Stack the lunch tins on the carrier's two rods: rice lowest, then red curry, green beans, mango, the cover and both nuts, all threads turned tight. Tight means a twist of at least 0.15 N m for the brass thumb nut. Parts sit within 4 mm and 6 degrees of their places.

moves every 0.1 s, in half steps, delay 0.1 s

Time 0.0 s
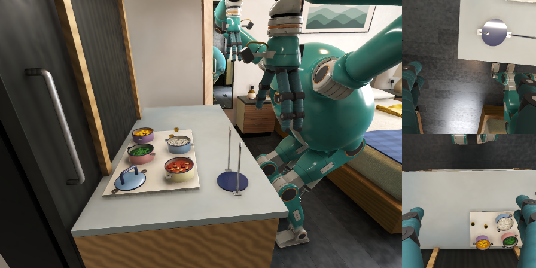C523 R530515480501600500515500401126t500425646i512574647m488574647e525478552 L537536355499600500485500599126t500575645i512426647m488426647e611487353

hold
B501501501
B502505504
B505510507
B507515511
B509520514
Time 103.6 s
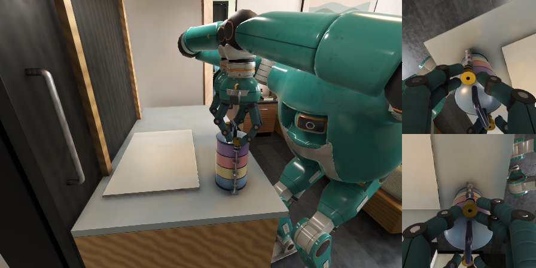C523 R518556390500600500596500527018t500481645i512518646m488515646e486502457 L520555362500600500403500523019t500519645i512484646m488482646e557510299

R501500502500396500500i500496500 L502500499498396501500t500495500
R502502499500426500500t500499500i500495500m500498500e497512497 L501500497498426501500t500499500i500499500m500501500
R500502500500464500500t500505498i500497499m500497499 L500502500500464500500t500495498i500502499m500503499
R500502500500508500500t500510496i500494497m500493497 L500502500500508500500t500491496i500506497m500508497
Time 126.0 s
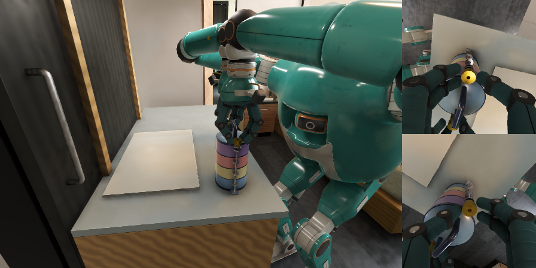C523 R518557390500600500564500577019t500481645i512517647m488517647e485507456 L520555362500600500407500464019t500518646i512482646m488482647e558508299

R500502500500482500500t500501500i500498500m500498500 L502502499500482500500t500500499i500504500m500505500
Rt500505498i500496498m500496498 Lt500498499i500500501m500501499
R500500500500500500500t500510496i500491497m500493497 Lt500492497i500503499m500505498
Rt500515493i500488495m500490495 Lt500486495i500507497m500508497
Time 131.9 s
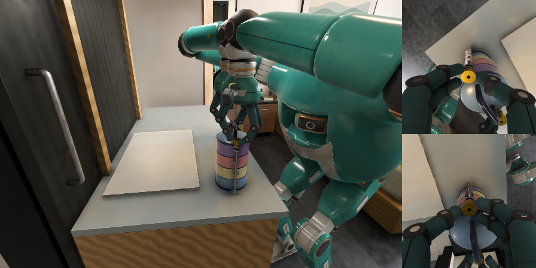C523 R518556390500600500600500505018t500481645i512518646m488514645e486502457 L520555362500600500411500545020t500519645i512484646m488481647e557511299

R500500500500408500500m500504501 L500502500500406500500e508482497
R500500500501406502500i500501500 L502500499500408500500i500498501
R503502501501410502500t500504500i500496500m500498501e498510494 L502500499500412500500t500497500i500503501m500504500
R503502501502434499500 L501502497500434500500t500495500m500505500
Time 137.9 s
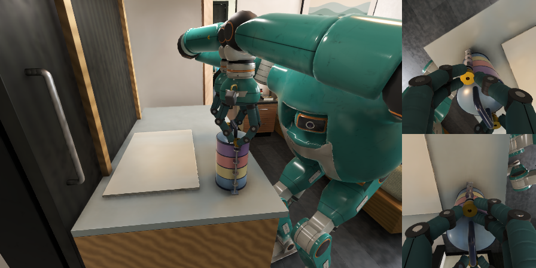C523 R518557390500600501600500499011t500484645i512515646m488511646e486502457 L519555362500600500413500549011t500515645i512489645m488485646e557512299

R500500500500530500500t500510496 L503500501500530500500t500487495i500505498m500511496
L503500501500508500500t500487494i500506498m500512495
hold
hold
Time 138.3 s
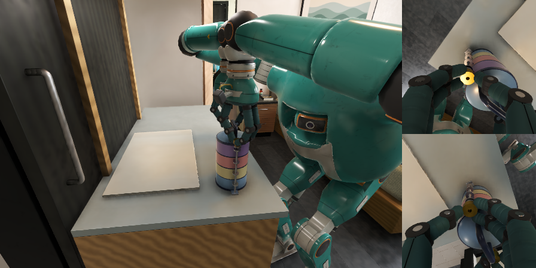C523 R518557390500600500596500471011t500484645i512515646m488511645e487500457 L519555362500600500431500572011t500515645i512489645m488485646e556513299

Rt500505498i500496498m500498499 L502498499t500493498i500503499m500506498
R502498499500498500500t500499500i500499500m500499500 L502496499500496500500t500500501i500500499m500500501
R502496499500484500500t500498500i500501500m500502500 L502496499500484500500t500502500i500498500m500498500
R502496499500466500500t500498500i500503500m500503500 L502496499500466500500t500502500i500497500m500497500
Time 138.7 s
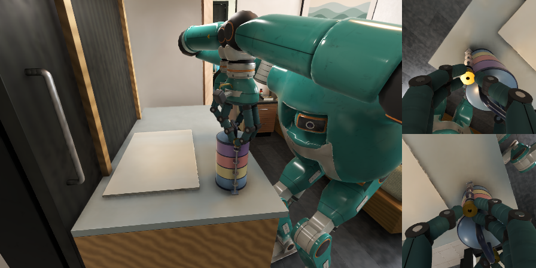C523 R518557390500600500596500472012t500484645i512515646m488511646e487500457 L519555362500600500430500572012t500516645i512489645m488485647e556513299

R503498501500442500500t500498500i500504500m500504500 L502498499500440500500t500502499i500497500m500497499
R501502502500420500500i500503500e496514499 L499500498500418500500
R502502499500408500500t500499500 L499502498500408500500t500501499
R502500499500406500500 L501502497500406500500
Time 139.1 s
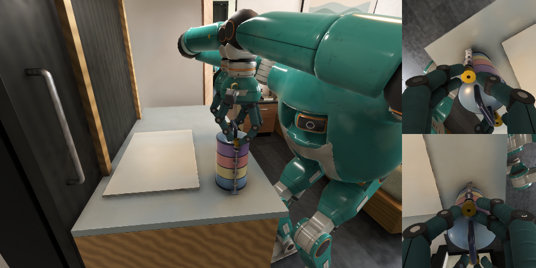C523 R518556390500600500599500512019t500480646i512518647m488514646e486503457 L520555362500600500407500537018t500519645i512486645m488482646e557511299

R502500499500406500500m500503501e496516495 L502500499500406500500t500501500i500497501e508478499
R502500499502412499500t500504500i500496500m500498501 L502500499500412500500t500497501i500501502m500503501
R500502500500434500500t500505500i500495500m500497501 L502500499500434500500m500504501
R500502500500460500500t500505500m500496500 L499502498500460500500t500496501i500503501
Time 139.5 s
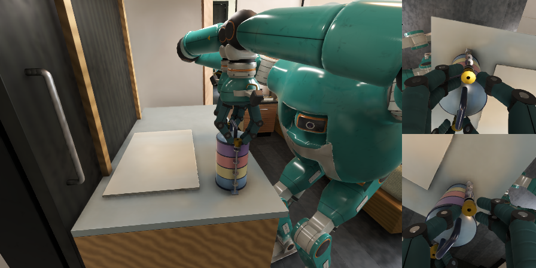C523 R519556390500600500569500573020t500481646i512519647m488516646e485506456 L520555362500600500405500470019t500519645i512484646m488481646e558507298

R501502502500482500500t500500499i500495500m500497500 L500502500500482500500t500499500i500501500m500503500
Rt500506498i500496499m500497499 Lt500496498i500503498m500504498
Rt500511495i500492497m500493497 Lt500492496i500506497m500507496
Rt500516493i500490495m500490495 Lt500489495i500507497m500508496
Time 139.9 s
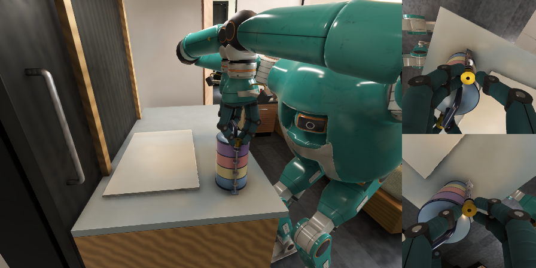C523 R519557390500600500554500584014t500483645i512515647m488512647e484508456 L520555361500600500412500453015t500517646i512486647m488484647e559506298

R500500500500502500500t500514494i500491496m500493497 L500500500500502500500t500489496i500506498m500509497
R500500500500510500500t500511496i500493497m500496498 L500498500500510500500
R500500500500522500500t500512496i500491497m500495499 L500498500500522500500t500491497i500504499
R500500500500546500500t500510497i500492498m500496499e505482502 L501500502500546500500
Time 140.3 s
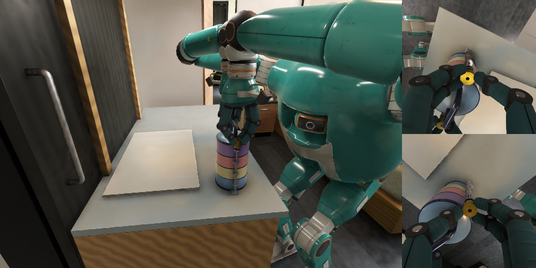C523 R518557390500600500557500582011t500485645i512514646m488510645e484508456 L520555361500600500410500456011t500515645i512489645m488485646e559507298

R500500500500568500500i500492497 L501500502500568500500
R500500500500578500500t500510496m500495498 L501500502500578500500
R498500501500580500500 L499500503500580500500t500489496i500505498
R498500501500582500500 L499500503500580500500t500491496i500504498m500508497
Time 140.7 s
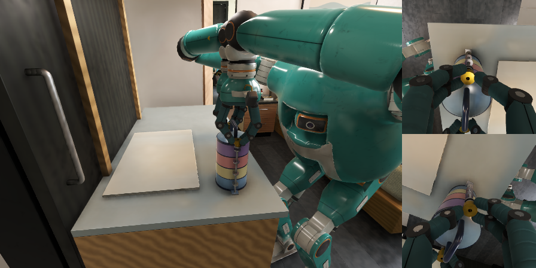C523 R518557390500600500583500556011t500485645i512515647m488511646e485505456 L520555362500600500400500491011t500515645i512489645m488485646e558509298

R498500501500582500500e506482504 L501500502500580500500
R498500501500580500500 L501498502500580500500i500504499
R500500500498574501500 L501500502500576500500e498504501
R500500500498546501500 L500500500500548500500t500490496
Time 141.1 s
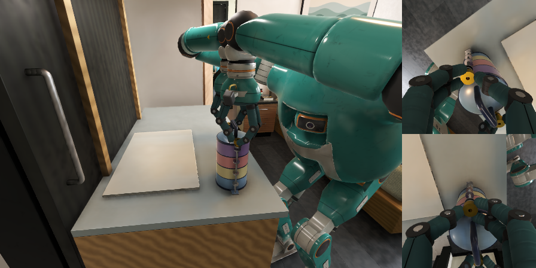C523 R518557390500600500600500491011t500485645i512515646m488511646e486502457 L520555362500600500417500555011t500515645i512489645m488485646e556512299

R500500500500518500500
L500500500500502500500
hold
Rt500507498i500493498m500497499 Lt500493498i500503499m500506498
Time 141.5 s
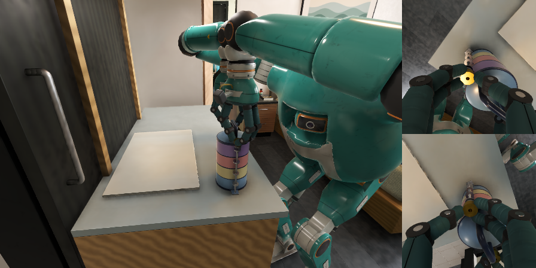C523 R518557390500600500596500470011t500485645i512515646m488511646e487501457 L520555362500600500430500572011t500515645i512489646m488485646e556512299

R500498500t500503499i500498499m500499499 L502498499t500498499i500501499m500502499
R500498500500496500500t500499500i500501500m500501500 L502496499500498500500t500501500i500499500m500499500
R502498499500484500500t500498500i500502500m500502500 L502496499500484500500t500502500i500498500m500498500
R503496501500466500500t500497500i500503500m500503500 L502496499500466500500t500503500i500496500m500497500
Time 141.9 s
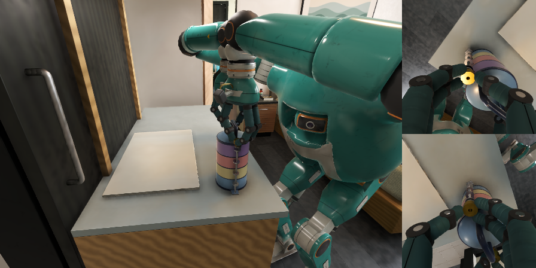C523 R518557390500600500596500472013t500484645i512516647m488512646e487501457 L520555362500600500430500571013t500517645i512488646m488485647e556512299

R503498501500440500500t500497500i500503500m500503500 L502498499500442500500m500497500
R502502499500420500500i500502500m500503500e497512497 L500502500500420500500
R502502499500410500500 L499502498500408500500
R502500499500408500500m500503500 L499500498500406500500i500497501
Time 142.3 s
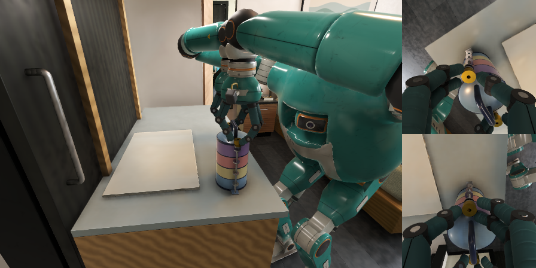C523 R518556390500600500600500504018t500481646i512519647m488514646e486503457 L520555362500600500411500545019t500519645i512485646m488482647e557510299

R502500499500406500500m500503501 L502500499500408500500i500497501
R502500499500410500500t500504500i500495500m500497501e496512495 L502502499500412500500t500496500i500502501m500505500e508482499
R502502499501434502500t500505500 L502500499500434500500t500495500i500504500
R501502502501460502500t500505500i500495500m500495500 L502500499500460500500m500505500
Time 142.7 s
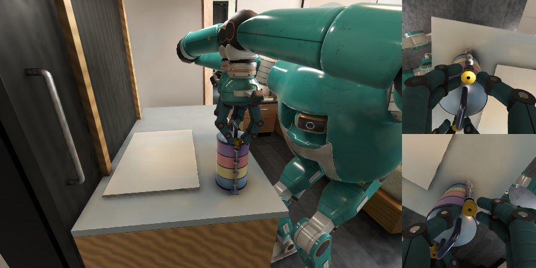C523 R519557390500600500569500573020t500481646i512519647m488517647e485507456 L520555362500600500405500470020t500519645i512483646m488481647e558507298

R501502502500482500500t500501499i500499499m500499499 L500502500500482500500t500499500i500501500m500501500
Rt500506497i500495498m500496498 Lt500494498i500503499m500505498
Rt500512495i500491496m500492497 Lt500489495i500507497m500509496
Rt500515494i500489496m500490496 Lt500485493i500510496m500512495
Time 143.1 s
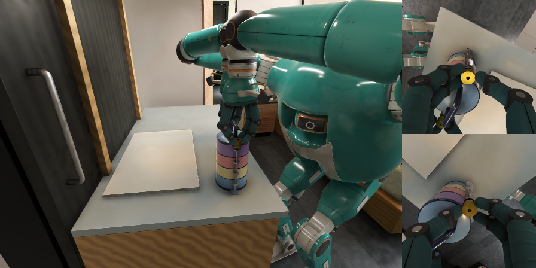C523 R519557390500600500554500584014t500483645i512516647m488513646e485507456 L520555362500600500412500453015t500517646i512486646m488484647e559506298

R500500500t500511496i500492497m500494498 L500500500500502500500
R500500500502510499500 L500500500500510500500t500486494m500512496
R500500500500524500500m500496498 L500500500500522500500
R498500501500546500500t500510496 L500500500500546500500m500513495
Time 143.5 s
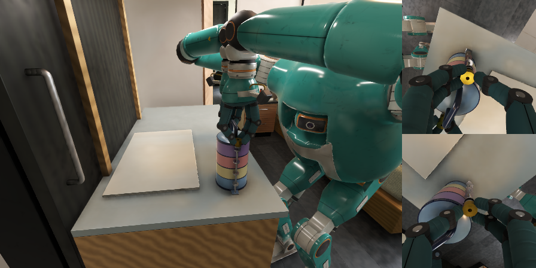C523 R519557390500600500557500582011t500484645i512515646m488511645e485507455 L520555361500600500410500456011t500515645i512489645m488485646e559507298

R498500501500568500500 L501500502500568500500
R498500501500578500500e505484502 L501500502500578500500
R501500502500580500500 L501500502500580500500
R501498502500580500500e505482507 L501500502500580500500
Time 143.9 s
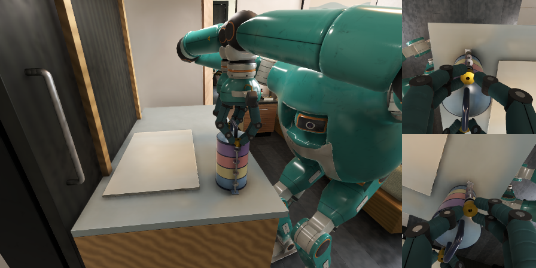C523 R518557390500600500587500549011t500485645i512515646m488511645e485505456 L520555362500600500400500499010t500515645i512489645m488486646e558509298

R501500502500580500500m500495498 L501500502500580500500
R501500502500580500500t500511495i500491497m500494498 L501500502500580500500e498504501
R500500500498576501500t500513495i500490497m500493498 L501500502500576500500
R500498500498548501500t500514494m500492497 L501500502500548500500
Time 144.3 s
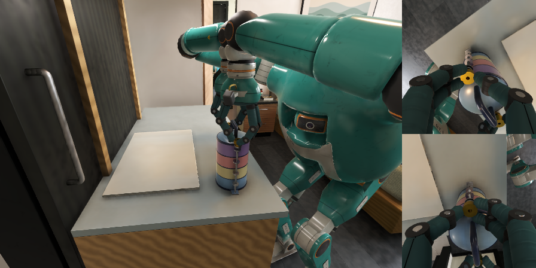C523 R518557390500600500600500499011t500485645i512515646m488511645e486502457 L520555362500600500413500549010t500515645i512489645m488486646e557512299

L502500499500518500500
Ri500490496
hold
Rt500510496i500492497m500494498 Lt500489496i500505498m500508497
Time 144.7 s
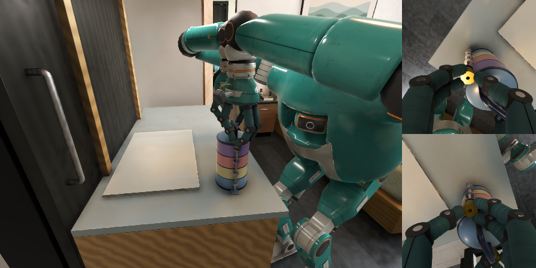C523 R518557390500600500596500471010t500485645i512514646m488511645e486501457 L520555362500600500431500572010t500515645i512489645m488486646e556512299

Rt500503499i500497499m500498499 L500498500t500496499i500502499m500503499
R502498499500498500500t500499500i500501500m500501500 L500498500500496500500t500501500i500499500m500499500
R502496499500486500500t500498500i500502500m500502500e503492501 L502496499500484500500t500502500i500498500m500498500
R502496499502468499500t500497500i500504500m500504500 L502496499500468500500t500503500i500497500m500497500
R502498499502440499500 L500498500500442500500
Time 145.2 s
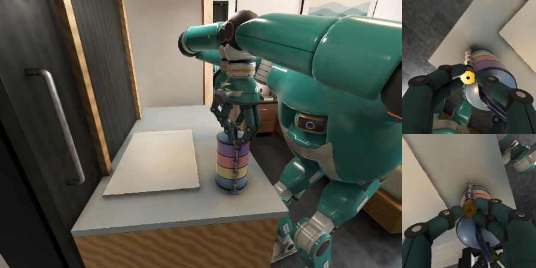C523 R518557390500600500597500476014t500483645i512516646m488512646e487501457 L520555362500600500427500568014t500517645i512488645m488485646e557512299

R502502499500418500500 L499502498500418500500t500501499i500498500
R500502500500410500500t500500499 L499502498500408500500
R500500500500408500500m500503500e497512497 L502500499498408501500t500501500i500497501m500499500
R502500499500408500500t500499500m500503501 L502500499498408501500i500496501m500498500
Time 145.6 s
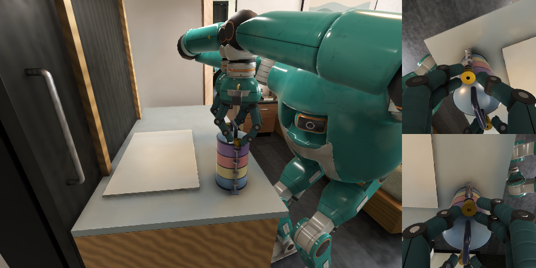C523 R518557390500600500596500529019t500481645i512519646m488515646e485504456 L520555362500600500402500521018t500519645i512485645m488483646e557510299

R503500501500412500500t500503501i500496500m500498501 L502500499501410502500t500498501i500502501m500504500
R503502501500434500500m500497501 L501500497501434502500t500496500
R500502500500460500500t500504500i500496500m500496500 L499502498500460500500t500496500
R500502500500482500500t500499500i500495500m500496500 L500502500500482500500t500495500i500504500m500499500
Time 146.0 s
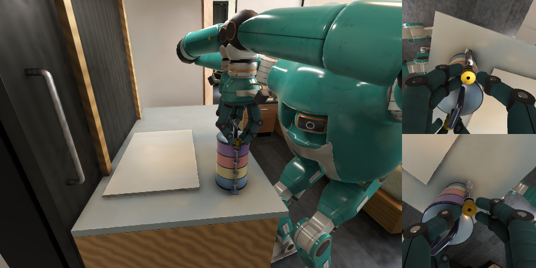C523 R519557390500600500561500579017t500482646i512517646m488515647e485507456 L520555362500600500408499461017t500518645i512485647m488484647e559507298

Rt500504498i500498499m500498499 Lt500497499i500502499m500504499
Rt500509497i500494498m500495498 Lt500493497i500505498m500508497
Rt500515494i500490496m500491496 Lt500495497i500503498m500507497
Rt500515494i500489496m500491496 Lt500492497i500505498m500508497
R500500500500510500500t500510496i500492497m500495498 L500500500500510500500t500491496i500505498m500509497
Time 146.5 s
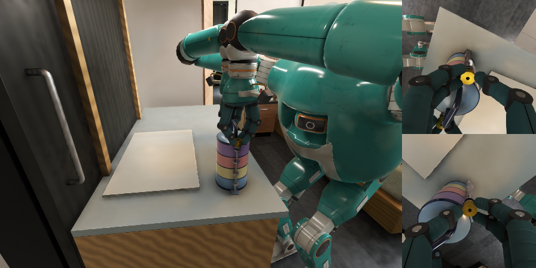C523 R519557390500600500555500584012t500484645i512515646m488512646e484508455 L520555361500600500412500453013t500516645i512488646m488484646e559507298

R500500500500522500500 L498500501500522500500
R500500500500546500500i500491497e503484503 L498500501499546498500e500502500
R500500500500568500500 L498500501499568498500t500491497
R500500500500578500500 L501500502500578500500
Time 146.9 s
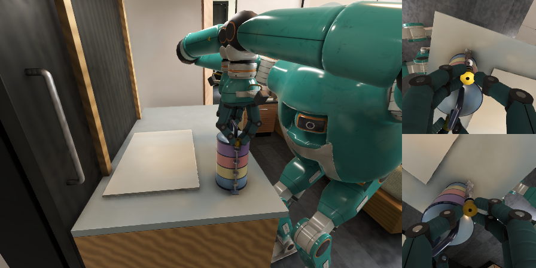C523 R519557390500600500565500576011t500485645i512515646m488511645e485507456 L520555362500600500407500464011t500515644i512489645m488485646e558508298

R498500501500580500500 L501500502500580500500
R500500500500582500500e506480504 L501500502500582500500
R500500500500580500500 L501500502502582499500
R498498501500580500500 L501500502500580500500
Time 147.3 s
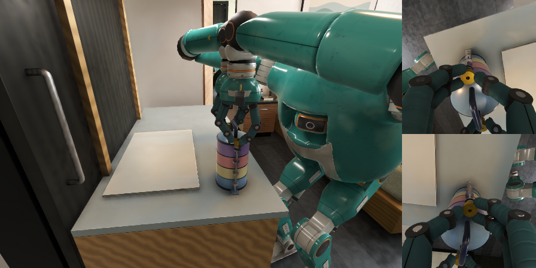C523 R518557390500600500598500521011t500485645i512514646m488511645e486503456 L520555362500600500404500529011t500515645i512489645m488486646e557510299

R498500501498576501500 L501500502500576500500t500490496i500505498
R500500500498548501500t500512495i500491496m500494498 L500500500500548500500t500489496i500506498m500509497
Rt500513495i500490496m500493498 Lt500487495i500508497m500510496
Ri500489495m500492497 Lt500487494i500509497
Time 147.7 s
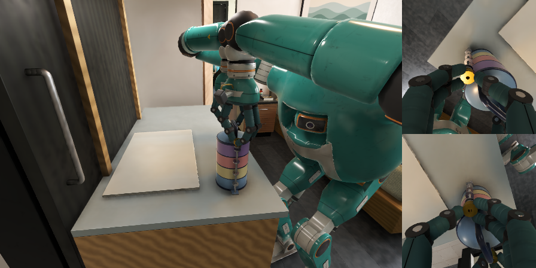C523 R518557390500600500596500474011t500485645i512514646m488511645e486501457 L520555362500600500428500570011t500515645i512488646m488486646e556513299

Ri500489496 L500500500
hold
R500500500
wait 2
R500500500500494500500
R500500500500490500500
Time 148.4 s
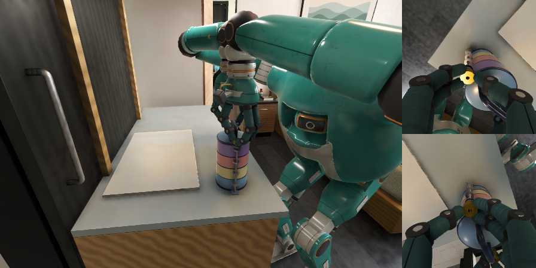C523 R518557390500600500596500471010t500485645i512514646m488511645e486501457 L520555362500600500430500571010t500515645i512488646m488486646e556513299

hold
R502500499500498500500
hold
R500500500
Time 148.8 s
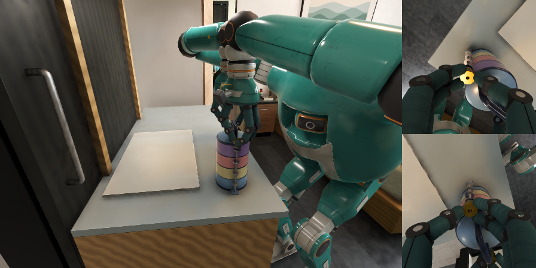C523 R518557390500600500597500476010t500485645i512514646m488511645e486502457 L520555362500600500430500571010t500515645i512488646m488486646e556513299

Lt500490496i500506498m500508497
Lt500497499i500502499m500503499
L500498500500498500500t500501500i500499500m500499500
L499496498500486500500t500502500i500498500m500498500
L499498498500468500500t500503500i500497500m500497500
L499498498500446500500
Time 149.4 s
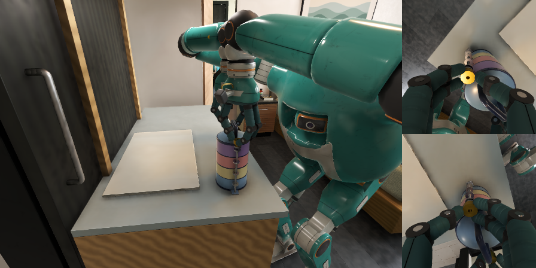C523 R518557390500600500597500476010t500485645i512514646m488511645e486502457 L520555362500600500425500566015t500517645i512487646m488484646e556513299

L502500499500430500500m500498500
L502500499500424500500t500500499m500499500
L499502498500422500500t500499500i500497500
L499500498500420500500t500501500m500499500
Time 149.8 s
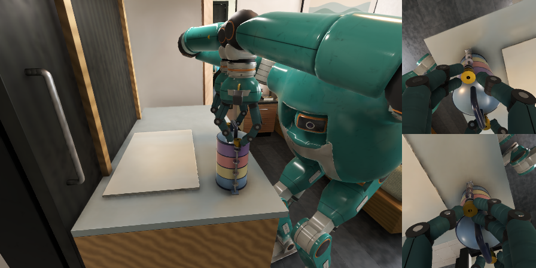C523 R518557390500600500597500476010t500485645i512514646m488511645e486502457 L520555362500600500404500527018t500519645i512485646m488482646e557511299

L502500499500424500500t500499501i500499501m500502500e508484497
L502502499500442500500t500498499i500503499m500503499
L500502500500464500500t500499500i500501500m500502500
L500500500500484500500t500495499i500504499m500504499
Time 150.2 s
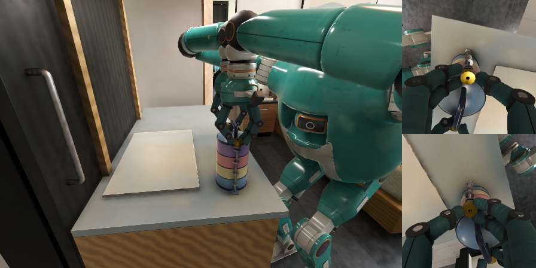C523 R518557390500600500597500476010t500485645i512514646m488511645e486502457 L520555362500600500403500475018t500518645i512483646m488483646e558508298

Ri500488495m500494498 Lt500493498i500505499m500506498
Lt500496499i500503499m500504499
L500500500500500500500t500495499i500503500m500505499
Lt500490496i500506498m500509497
Rt500509497i500492497m500497499 Lt500483493i500511496m500514495
Lt500480490i500514494m500517493
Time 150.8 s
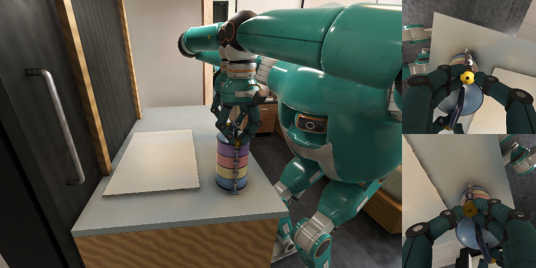C523 R518557390500600500597500476010t500485645i512514646m488511645e486502457 L520555362500600500405500467012t500515644i512488645m488485646e558508298

Lt500480490i500514494m500518493
Lt500480490
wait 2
L500500500500508500500
L500500500500516500500
L500500500500518500500
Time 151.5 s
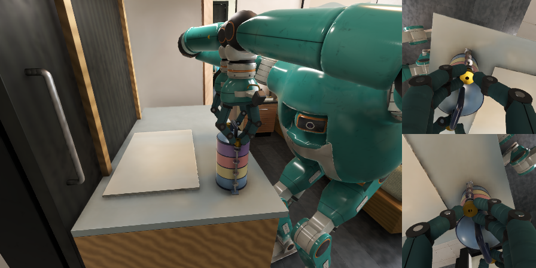C523 R518557390500600500597500476011t500485645i512514646m488511646e486502457 L520555362500600500404500471010t500514644i512489645m488485646e558508298

L500500500500518500500t500477488i500515493m500520491
L500500500500518500500t500475486i500518492m500522490
L500500500500518500500t500472484i500520490m500525488
L502500499500514500500
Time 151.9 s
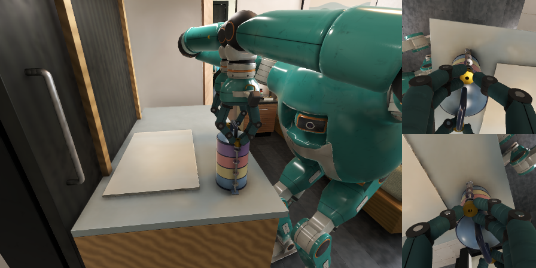C523 R518557390500600500597500476011t500485645i512514646m488511646e486502457 L520555362500600500402500482009t500514644i512489645m488485646e558509298

L503500501500510500500
L501500502500508500500i500519491
L500502500500508500500
L502502499500506500500
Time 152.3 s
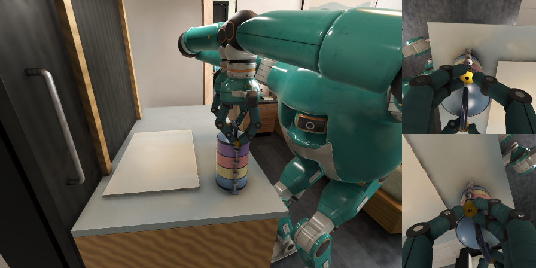C523 R518557390500600500597500476011t500485645i512514646m488511646e486502457 L520555362500600500400500491009t500513644i512490645m488486646e558509298

L502500499500506500500
L500500500500506500500
L501502502500506500500
L501502502500508500500
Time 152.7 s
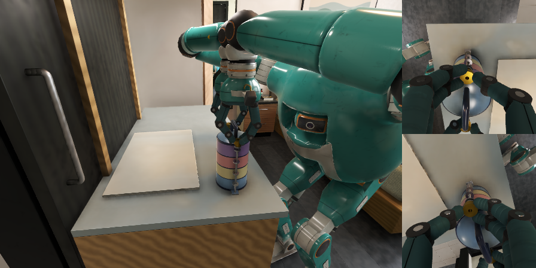C523 R518557390500600500597500476011t500485645i512514646m488511646e486502457 L520555362499600500400499495008t500513644i512490645m488486646e558510298

L502502499499508498500
L502502499499506498500
L500502500500506500500
L500500500500508500500
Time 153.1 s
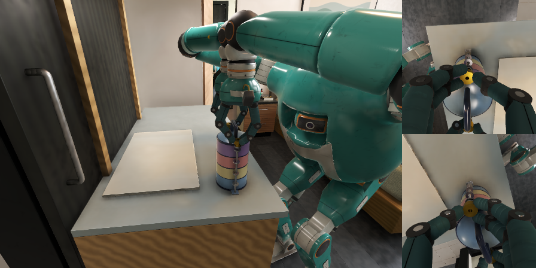C523 R518557390500600500597500476011t500485645i512515646m488511646e486502457 L520555362500600500400500500008t500513644i512490645m488486646e557510298

L502500499500508500500
L503502501500508500500
L500502500500506500500
L500502500500506500500
